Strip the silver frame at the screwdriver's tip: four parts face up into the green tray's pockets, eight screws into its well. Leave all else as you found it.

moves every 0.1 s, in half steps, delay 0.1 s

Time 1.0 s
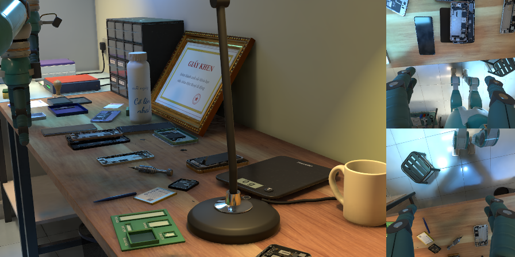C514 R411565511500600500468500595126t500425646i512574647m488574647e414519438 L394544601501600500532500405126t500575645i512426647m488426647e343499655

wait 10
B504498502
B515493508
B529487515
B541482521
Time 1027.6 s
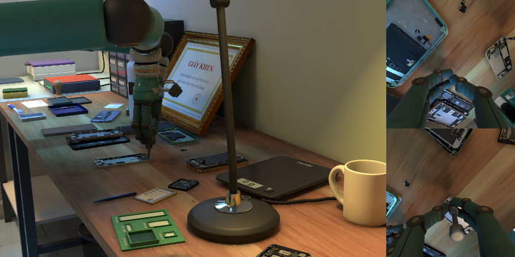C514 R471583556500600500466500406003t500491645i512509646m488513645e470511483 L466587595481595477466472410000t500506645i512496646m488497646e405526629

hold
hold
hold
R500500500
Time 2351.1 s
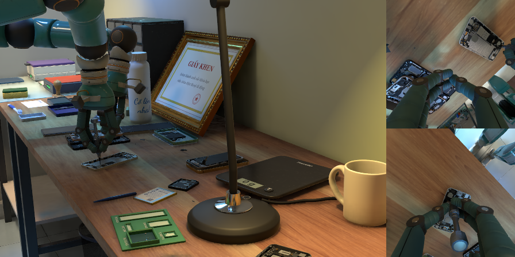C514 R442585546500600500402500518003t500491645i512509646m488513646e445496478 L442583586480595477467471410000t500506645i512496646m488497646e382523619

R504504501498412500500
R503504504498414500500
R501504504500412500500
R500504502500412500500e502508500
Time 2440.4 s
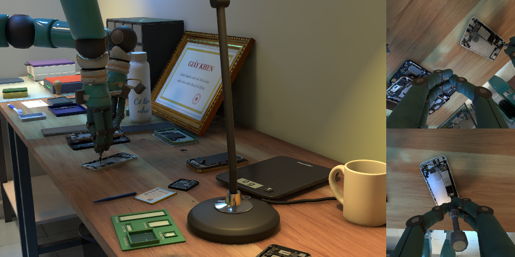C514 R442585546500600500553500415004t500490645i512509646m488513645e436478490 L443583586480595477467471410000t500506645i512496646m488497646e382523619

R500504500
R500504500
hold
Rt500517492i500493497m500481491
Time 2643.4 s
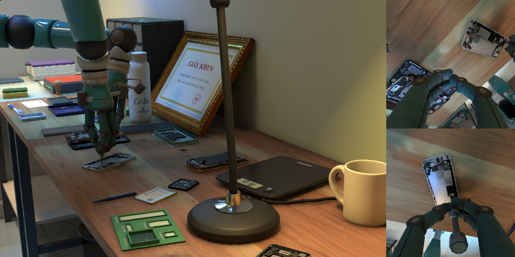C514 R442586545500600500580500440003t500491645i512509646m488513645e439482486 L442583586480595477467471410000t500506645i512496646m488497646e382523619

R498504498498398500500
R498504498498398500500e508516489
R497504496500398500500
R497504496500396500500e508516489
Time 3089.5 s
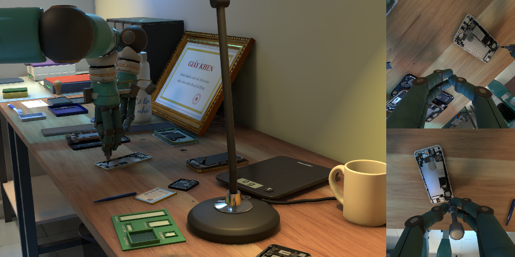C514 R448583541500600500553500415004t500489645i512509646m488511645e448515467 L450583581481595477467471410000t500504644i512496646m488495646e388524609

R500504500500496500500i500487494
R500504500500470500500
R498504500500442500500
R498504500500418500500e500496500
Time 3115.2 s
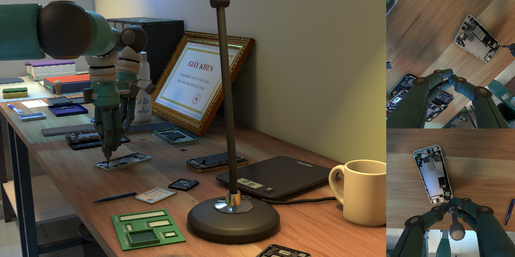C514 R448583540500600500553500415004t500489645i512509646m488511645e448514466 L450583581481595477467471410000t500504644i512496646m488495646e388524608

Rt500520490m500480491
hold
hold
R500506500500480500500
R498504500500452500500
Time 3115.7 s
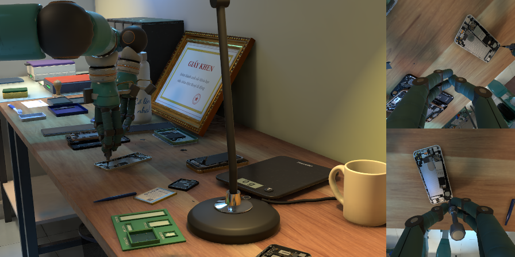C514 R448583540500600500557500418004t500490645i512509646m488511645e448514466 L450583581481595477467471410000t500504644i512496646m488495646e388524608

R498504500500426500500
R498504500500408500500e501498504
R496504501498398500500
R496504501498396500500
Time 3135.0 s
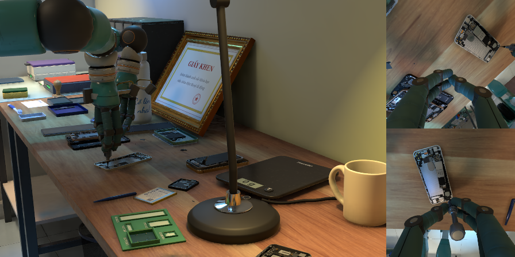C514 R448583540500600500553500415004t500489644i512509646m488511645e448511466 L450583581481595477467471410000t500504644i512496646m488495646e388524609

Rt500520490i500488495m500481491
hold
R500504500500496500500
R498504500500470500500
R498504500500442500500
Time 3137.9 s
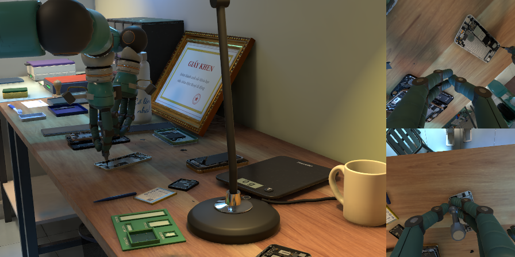C514 R446583539500600500441500581003t500489644i512509646m488511645e447512465 L450583581480595477467471410000t500504644i512496646m488495646e388524608

R502504498500438500500
R502504498500476500500
hold
hold
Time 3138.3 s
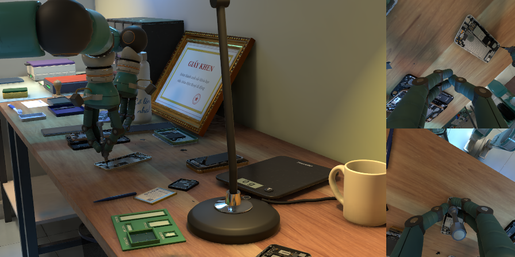C514 R447583539500600500416500554003t500489644i512509646m488511645e447512465 L450583581481595477467471410000t500504644i512496646m488495646e388524608

R502504500498472500500e500496502
R502504500498440500500
R502504500500416500500
R504504497500404500500e500500498
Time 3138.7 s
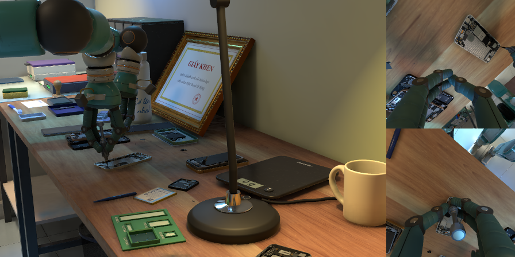C514 R447583539500600500404500528003t500489644i512509646m488511645e448512465 L450583581481595477467471410000t500504644i512496646m488495646e388524609

R504504499500398500500
R504504499500396500500
R502504500498396500500e500500502
R502504502498396500500
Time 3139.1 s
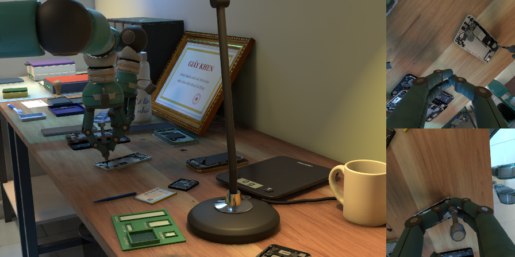C514 R448583539500600500407500464003t500489644i512509646m488511645e447512465 L450583581481595477467471410000t500504644i512496646m488495646e388524608

R503504504500396500500
R502504502500404500500
R500504500500438500500
Re500496500
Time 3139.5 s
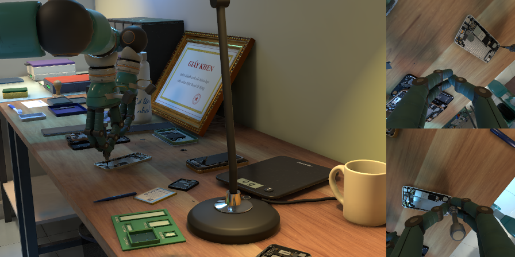C514 R448583539500600500461500408003t500489644i512509646m488511645e448513466 L450583581481595477467471410000t500504644i512496646m488495646e388524609

hold
hold
hold
hold
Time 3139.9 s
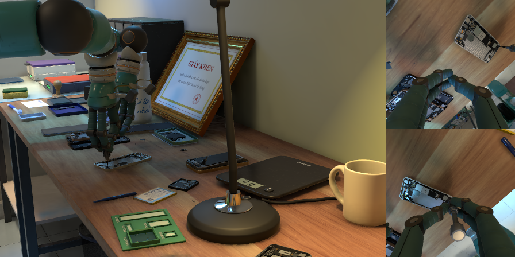C514 R448583539500600500465500406003t500489644i512509646m488511645e448512466 L450583581481595477467471410000t500504644i512496646m488495646e388524609

R500500500
R500496500
Rt500518491i500490496m500483492
Rt500514494i500494497m500486494
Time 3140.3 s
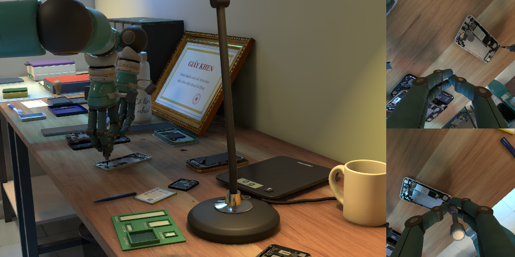C514 R448582539500600500465500406004t500489644i512509646m488511645e448512466 L450583581481595477467471410000t500504644i512496646m488495646e388524609

R500500498
R500502498i500493497
R500504500
R500504500
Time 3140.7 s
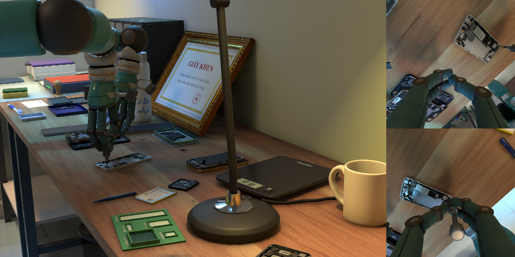C514 R448582539500600500465500406004t500489645i512509646m488512645e448512466 L450583581481595477467471410000t500504644i512496646m488495646e388524609

R500504500
R500506500
Rt500516492i500491497m500484493
Rt500518491i500489496m500482492
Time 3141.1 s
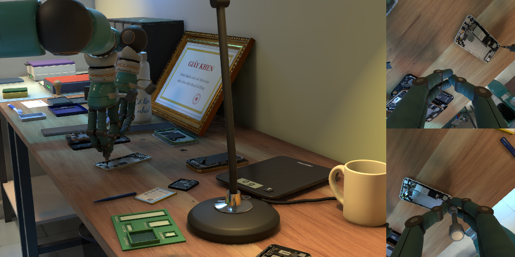C514 R448583539500600500465500406004t500489645i512509646m488512645e448512466 L450583581481595477467471410000t500504644i512496646m488495646e388524609

Rt500521489i500488495m500481491
hold
Rt500520489
hold
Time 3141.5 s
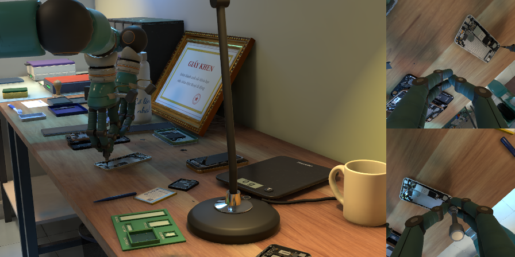C514 R448583539500600500465500406003t500490645i512509646m488512645e448512466 L450583581481595477467471410000t500504644i512496646m488495646e388524609

hold
hold
R500500500
R500496500
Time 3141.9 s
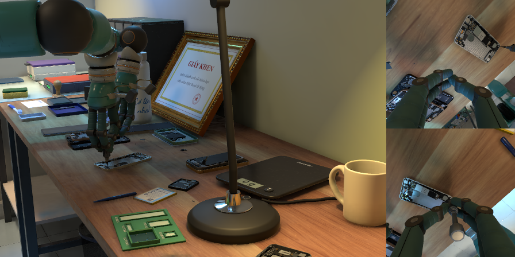C514 R448583539500600500465500406003t500490644i512509646m488512645e448512466 L450583581481595477467471410000t500504644i512496646m488495646e388524609

R500496500
Rt500515493i500492497m500485493
R500500500t500513494i500493497m500485494
R500502500
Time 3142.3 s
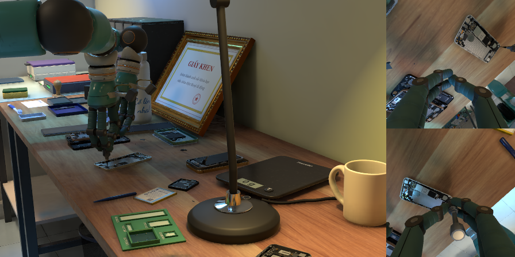C514 R448582539500600500465500406004t500490645i512509646m488512645e448512466 L450583581481595477467471410000t500504644i512496646m488495646e388524609

R500504500t500514493
R500504500
R500504500
R500506500
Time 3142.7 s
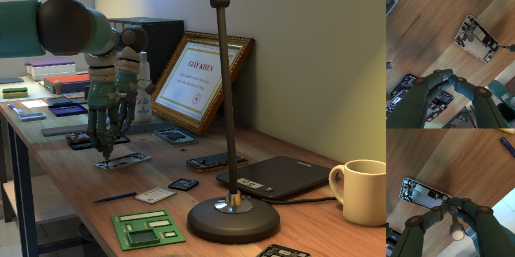C514 R448583539500600500465500406004t500489645i512509646m488512646e448512466 L450583581481595477467471410000t500504644i512496646m488495646e388524609

Rt500516492i500491496m500484493
Rt500518491i500489496m500482492
Rt500520489i500488494m500480490
Rm500480491
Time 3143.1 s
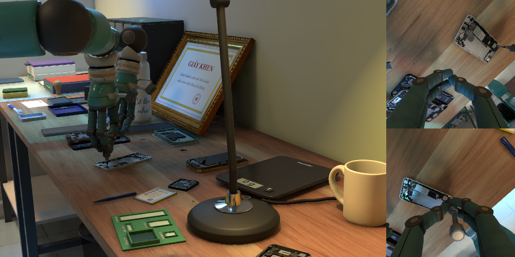C514 R448583539500600500465500406004t500490645i512509646m488512645e448512466 L450583581481595477467471410000t500504644i512496646m488495646e388524609

R500504500i500488495
R500500500
R500496500
R500496500
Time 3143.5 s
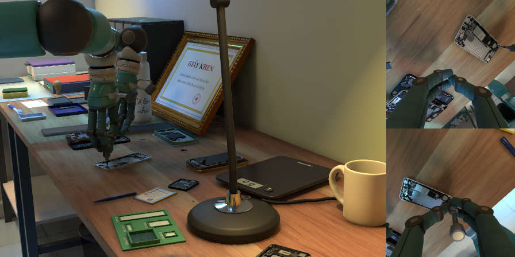C514 R448583539500600500465500406003t500490644i512509646m488512645e448512466 L450583581481595477467471410000t500504644i512496646m488495646e388524609

Rt500515493i500492497m500484493
Rt500513494i500493497m500485494
R500502500
R500504500
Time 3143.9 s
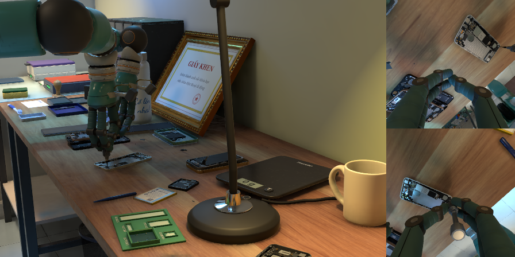C514 R448582539500600500465500406004t500489645i512509646m488512646e448512466 L450583581481595477467471410000t500504644i512496646m488495646e388524609

R500504500
R500504500
R500506500
Rt500515493i500492497m500484493
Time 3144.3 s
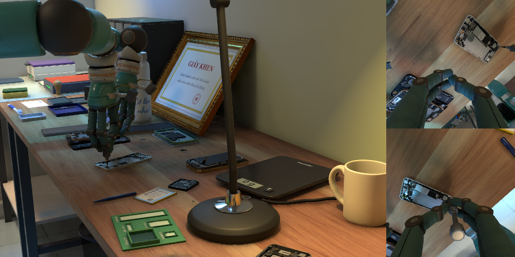C514 R448583539500600500465500406004t500489645i512509646m488512646e448512466 L450583581481595477467471410000t500504644i512496646m488495646e388524609

Rt500517491i500490496m500483492
Rt500519490i500489495m500481491
Rt500520489i500488495m500480491
hold
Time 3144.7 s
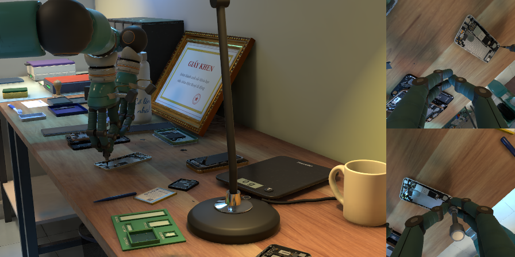C514 R448583539500600500465500406004t500490645i512509646m488512645e448512466 L450583581481595477467471410000t500504644i512496646m488495646e388524609

hold
R500504500
R500502500
R500500500
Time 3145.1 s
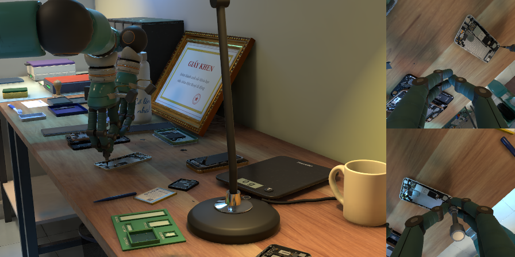C514 R448583539500600500465500406003t500490644i512509646m488512645e448512466 L450583581481595477467471410000t500504644i512496646m488495646e388524609

R500498500
R500496500t500519490m500481491
R500494500t500513494i500493497m500485494
R500490500
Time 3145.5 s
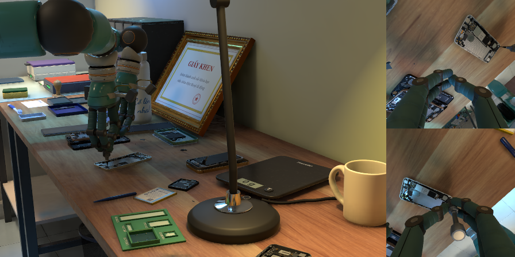C514 R448582539500600500465500406004t500490644i512509646m488512645e448512466 L450583581480595477467471410000t500504644i512496646m488495646e388524609

R500486500
R500488500500530500500
R500496498500570500500e500494498
R498500498500596500500
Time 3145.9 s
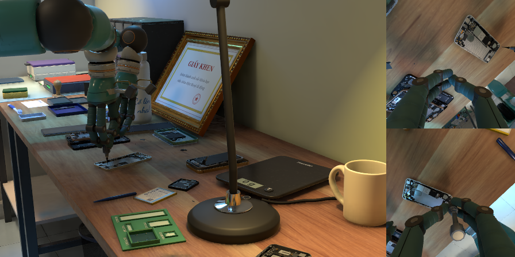C514 R448580539500600500451500413004t500489645i512509646m488512646e447511465 L450583581481595477467471410000t500504644i512496646m488495646e388524609

R498500498500602500500t500516493i500492497m500484493
R498500498500604500500t500518491i500490496m500482492e500496498
R498500498500602500500t500520490i500488495m500480491
R498498500500602500500t500520489m500480490
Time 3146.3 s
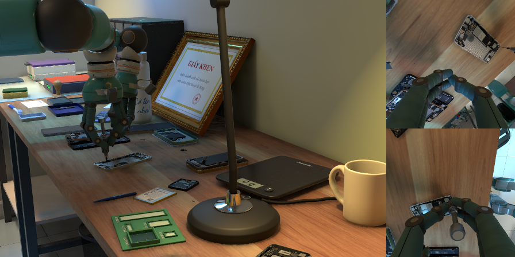C514 R448580539500600500405500470004t500490645i512509646m488512646e447510465 L450583581481595477467471410000t500504644i512496646m488495646e388524609

R498500500500604500500e500498498
R498500500500604500500
R496500501500602500500
R496502501500602500500e500498500
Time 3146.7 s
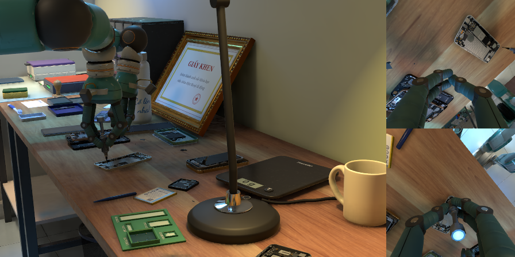C514 R447580539500600500406500535003t500490645i512509646m488512646e447510465 L450583581481595477467471410000t500504644i512496646m488495646e388524608

R498500502500604500500
R498498502500604500500
R498500502500602500500e500496500
R500500502500602500500
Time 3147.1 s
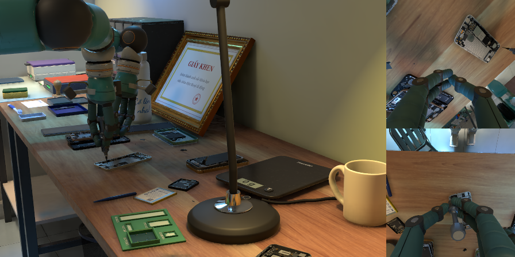C514 R446580539500600500465500594003t500490645i512509646m488512646e447510466 L450583581480595477467471410000t500504644i512496646m488495646e388524609

R500500502500602500500
R500500502500574500500
R500500502500532500500
Rt500516492i500491496m500483492
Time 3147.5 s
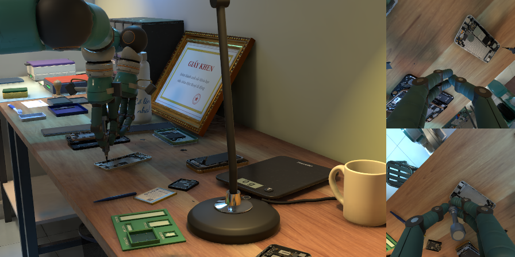C514 R446580540500600500522501598003t500490645i512509646m488512646e447510466 L450583581481595477467471410000t500504644i512496646m488495646e388524609

Rt500513493i500493497m500485493
R500500500500502500500
R500500500500532500500e500494498
R500500500500572500500
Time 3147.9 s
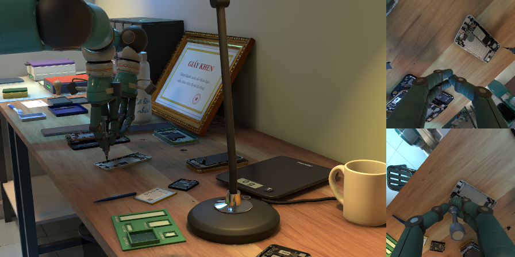C514 R446580540499600500528501596004t500489645i512509646m488512645e447510466 L450583581481595477467471410000t500504644i512496646m488495646e388524609

R500500502500598498500
R503500504500604498500t500516493i500492497m500484493e500494500
R502500502502606500500t500518491i500490496m500482492
R502498502500606500500t500520490i500488495m500481491
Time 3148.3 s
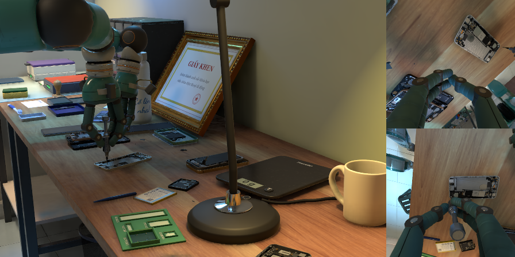C514 R447580540500600500583500555004t500489645i512509646m488512645e447509467 L450583581481595477467471410000t500504644i512496646m488495646e388525609

R502498500500606500500e499492504
R502500500500606500500
R502500500500606500500
R502502500500606500500
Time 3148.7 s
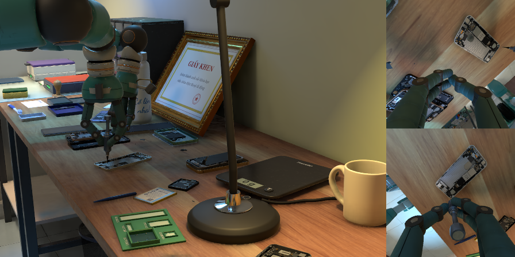C514 R447580540500600500598500480004t500490645i512509646m488512645e447508467 L450583581481595477467471410000t500504644i512496646m488495646e388524608

R504498499500606500500
R504500497500604500500e500492498
R502504498500574500500
R498508500500532498500
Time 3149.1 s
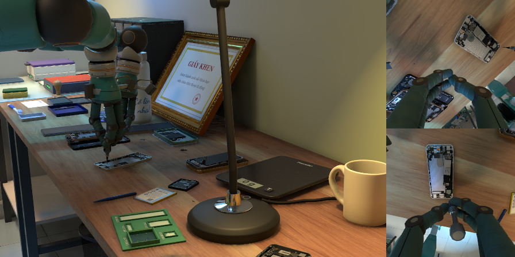C514 R448580540499600500558500419003t500490645i512509646m488512645e447508467 L450583581480595477467471410000t500504644i512496646m488495646e388524609

R498512500t500517492i500491496m500483492
R500512500500500500500t500514494i500494498m500485494
R500508500
R500504500i500493497
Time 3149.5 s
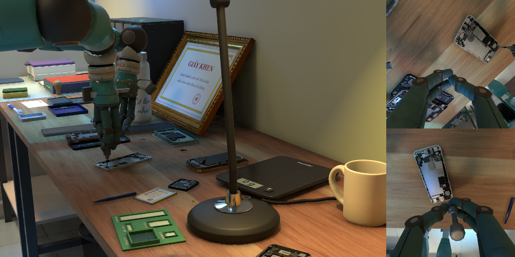C514 R448583540500600500552500415004t500489645i512509646m488512646e447509467 L450583581481595477467471410000t500504644i512496646m488495646e388524609

R500504500t500514493
hold
R500504500
Rt500517492i500491496m500483492
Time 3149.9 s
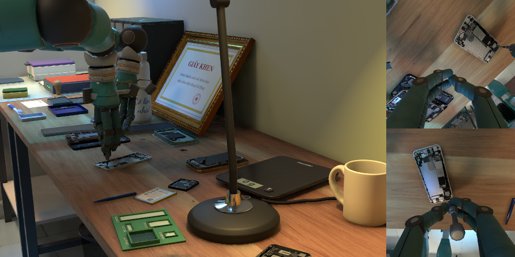C514 R448583540500600500552500415004t500489645i512509646m488512646e447509467 L450583581481595477467471410000t500504644i512496646m488495646e388524609

Rt500519490i500489495m500481491
R500504500t500520489i500488494m500480490
hold
hold
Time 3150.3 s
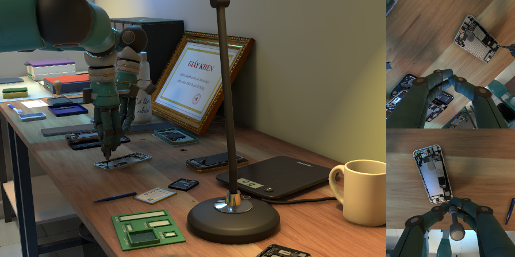C514 R448583540500600500552500415003t500490645i512509646m488512645e447509467 L450583581481595477467471410000t500504644i512496646m488495646e388524609

hold
hold
hold
hold
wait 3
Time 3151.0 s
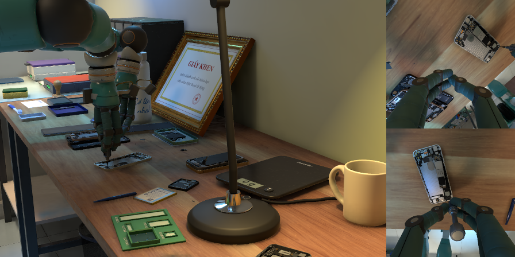C514 R448583540500600500552500415003t500490645i512509646m488512645e447509467 L450583581481595477467471410000t500504644i512496646m488495646e388524609

R500498500
R500494500
Rt500518491i500490496m500482492
Rt500513494i500494498m500485494
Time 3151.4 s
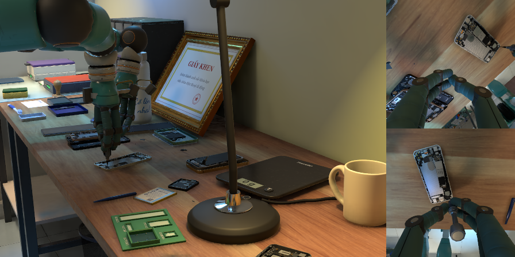C514 R448582540500600500552500415003t500490645i512509646m488512645e447509467 L450583581480595477467471410000t500504644i512496646m488495646e388524609

R500500500
R500502500i500493497
R500504500
R500506500
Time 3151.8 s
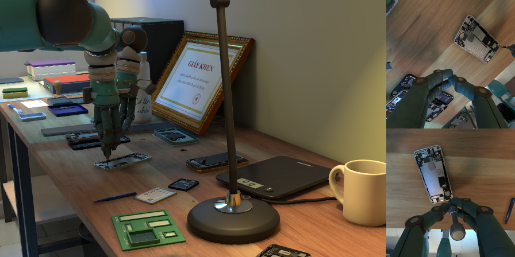C514 R448583540500600500552500415004t500489645i512509646m488512646e447509467 L450583581481595477467471410000t500504644i512496646m488495646e388524609

hold
R500504500t500515493i500492497m500484493
Rt500517491i500490496m500482492
Rt500519490i500489495m500481491
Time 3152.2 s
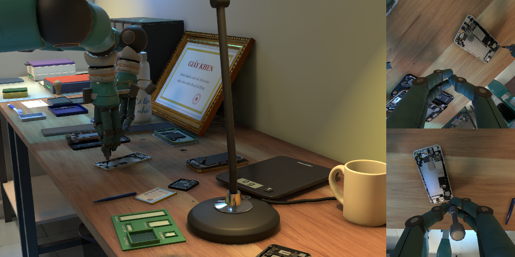C514 R448583540500600500552500415004t500490645i512509646m488512646e447509467 L450583581481595477467471410000t500504644i512496646m488495646e388524609

Rt500520489i500488494m500480490
R500504500
Ri500488495
hold
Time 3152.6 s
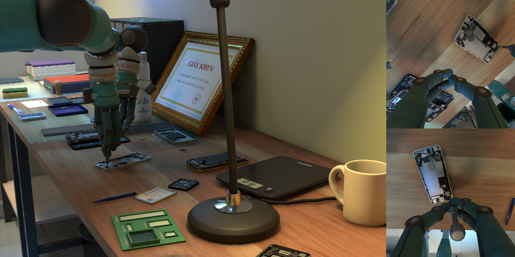C514 R448583540500600500552500415003t500490645i512509646m488512645e447509467 L450583581481595477467471410000t500504644i512496646m488495646e388524609

hold
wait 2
R500504500500496500500
R498504500500470500500
R498504500500438500500
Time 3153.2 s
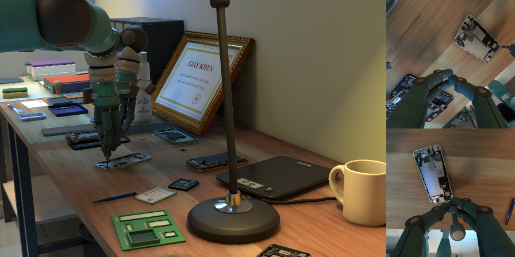C514 R448583540500600500555500417003t500490645i512509646m488512645e447509467 L450583581481595477467471410000t500504644i512496646m488495646e388524609

R498504500500412500500
R496504503500398500500e500502500
R496504503500392500500
R496504501498390500500e500500502
